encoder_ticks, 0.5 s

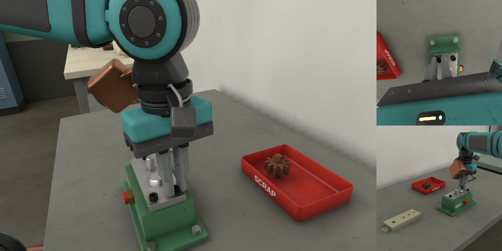R joints 45 -9 110 0 79 -132, 414 -359 91, 0 0 -100, -100 6 0, 11. Camera 279 -635 323, 47 78 -42, 84 -54 -7
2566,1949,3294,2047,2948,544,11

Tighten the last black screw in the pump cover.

2567,1950,3293,2051,2949,1186,0
